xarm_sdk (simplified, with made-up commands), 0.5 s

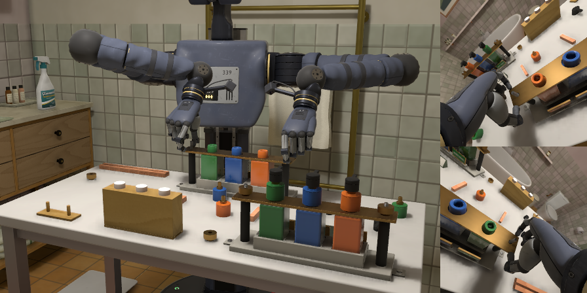R 391 -46 952, 1 0 -100, 96 -27 1, 27, tips 16 18 107, 16 75 108, 6 45 63, -10 43 56, -22 42 51. L 467 228 951, 0 0 -100, -96 27 0, 27, tips 16 -19 107, 16 -76 108, 6 -45 63, -10 -43 56, -22 -42 51. Base. Camera 1655 211 1277, -96 -13 -24, -13 99 0
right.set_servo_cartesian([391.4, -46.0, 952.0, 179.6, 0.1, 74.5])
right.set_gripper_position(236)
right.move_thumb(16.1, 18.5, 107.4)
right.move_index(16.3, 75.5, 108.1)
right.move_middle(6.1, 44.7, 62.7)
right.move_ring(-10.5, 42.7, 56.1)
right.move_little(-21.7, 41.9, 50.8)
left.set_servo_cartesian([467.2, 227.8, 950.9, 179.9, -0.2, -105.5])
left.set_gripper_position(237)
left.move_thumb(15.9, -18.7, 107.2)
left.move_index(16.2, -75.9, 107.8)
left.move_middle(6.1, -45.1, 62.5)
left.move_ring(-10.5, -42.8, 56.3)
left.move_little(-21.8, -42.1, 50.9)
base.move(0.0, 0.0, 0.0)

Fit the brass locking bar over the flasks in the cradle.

right.set_servo_cartesian([391.7, -46.2, 952.4, 179.6, 0.1, 74.3])
right.set_gripper_position(311)
right.move_thumb(15.2, 12.1, 111.9)
right.move_index(15.2, 82.0, 113.2)
right.move_middle(6.1, 43.7, 67.2)
right.move_ring(-10.5, 41.7, 59.1)
right.move_little(-21.2, 39.9, 52.8)
left.set_servo_cartesian([467.5, 227.9, 950.8, 179.9, -0.2, -105.4])
left.set_gripper_position(312)
left.move_thumb(14.7, -12.2, 111.6)
left.move_index(14.9, -81.6, 112.0)
left.move_middle(6.1, -44.6, 65.0)
left.move_ring(-10.6, -42.8, 57.3)
left.move_little(-21.1, -41.1, 51.8)
